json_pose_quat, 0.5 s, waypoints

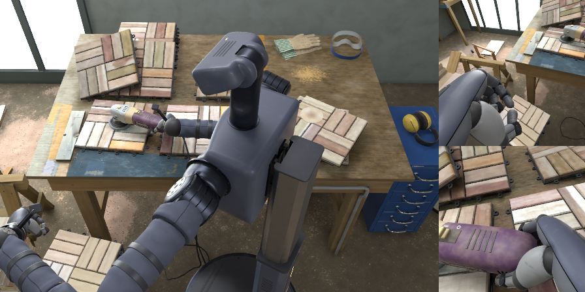R 570 -285 68, 67 12 -73, 3 -99 -13, 37, tips 14 13 127, 19 73 125, 4 58 126, -12 58 122, -28 60 109. L 471 380 323, -16 -44 -88, -94 34 0, 0, tips 18 -37 106, 19 -56 108, 6 -44 74, -10 -40 66, -21 -39 60. Base. Camera -261 698 1380, 32 -58 -75, -88 -48 1
{"right": {"position": [0.570, -0.285, 0.068], "rotation": [0.069, -0.930, 0.008, -0.360], "gripper": 0.037, "thumb": [0.014, 0.013, 0.127], "index": [0.019, 0.073, 0.125], "middle": [0.004, 0.058, 0.126], "ring": [-0.012, 0.058, 0.122], "little": [-0.028, 0.060, 0.109]}, "left": {"position": [0.471, 0.380, 0.323], "rotation": [0.197, 0.557, -0.795, 0.140], "gripper": 0.000, "thumb": [0.018, -0.037, 0.106], "index": [0.019, -0.056, 0.108], "middle": [0.006, -0.044, 0.074], "ring": [-0.010, -0.040, 0.066], "little": [-0.021, -0.039, 0.060]}, "base": [0.000, 0.000, 0.000]}

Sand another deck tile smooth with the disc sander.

{"right": {"position": [0.659, -0.250, 0.072], "rotation": [0.081, -0.928, -0.031, -0.364], "gripper": 0.022, "thumb": [0.016, 0.034, 0.126], "index": [0.020, 0.053, 0.120], "middle": [0.004, 0.047, 0.121], "little": [-0.028, 0.061, 0.109]}, "left": {"rotation": [0.198, 0.557, -0.794, 0.140], "thumb": [0.018, -0.037, 0.107], "index": [0.019, -0.056, 0.107], "middle": [0.006, -0.044, 0.075]}}
